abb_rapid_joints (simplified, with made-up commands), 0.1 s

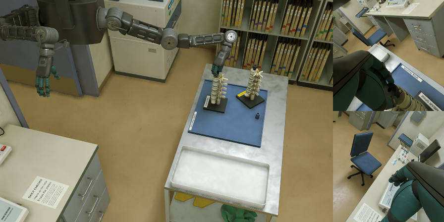R joints 110 7 -86 76 70 -90 76, 591 72 590, 3 2 -100, 99 -11 3, 96, tips 15 -12 123, 21 106 124, 4 106 125, -13 107 122. L joints -4 61 101 35 28 -115 -114, 77 837 286, 0 0 -100, -88 47 0, 22, tips 15 -28 124, 23 -66 125, 6 -65 125, -10 -42 56. Torso joints 577. Base. Camera 1668 710 1604, -68 -8 -72, -9 100 -2
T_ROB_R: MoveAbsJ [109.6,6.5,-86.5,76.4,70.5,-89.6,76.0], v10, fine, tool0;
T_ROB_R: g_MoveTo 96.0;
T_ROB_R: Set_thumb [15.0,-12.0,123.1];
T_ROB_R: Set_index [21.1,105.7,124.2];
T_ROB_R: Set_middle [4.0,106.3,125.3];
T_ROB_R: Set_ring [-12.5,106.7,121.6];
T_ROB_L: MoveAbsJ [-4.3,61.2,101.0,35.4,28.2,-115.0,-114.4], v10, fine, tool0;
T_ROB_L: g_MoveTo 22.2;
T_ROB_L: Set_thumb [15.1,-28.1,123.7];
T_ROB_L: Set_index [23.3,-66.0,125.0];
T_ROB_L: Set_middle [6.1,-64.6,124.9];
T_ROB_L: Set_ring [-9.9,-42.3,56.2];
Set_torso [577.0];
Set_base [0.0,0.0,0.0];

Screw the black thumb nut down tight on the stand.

T_ROB_R: MoveAbsJ [109.6,6.6,-86.5,76.5,70.5,-89.6,76.0], v10, fine, tool0;
T_ROB_R: Set_thumb [14.9,-12.0,123.1];
T_ROB_L: MoveAbsJ [-6.9,66.9,99.1,24.5,28.7,-114.6,-123.9], v500, fine, tool0;
T_ROB_L: g_MoveTo 7.4;
T_ROB_L: Set_thumb [15.8,-39.4,120.7];
T_ROB_L: Set_index [22.4,-60.0,123.4];
T_ROB_L: Set_middle [6.1,-58.4,122.6];
T_ROB_L: Set_ring [-9.9,-42.3,56.1];
Set_base [-0.1,0.0,0.0];
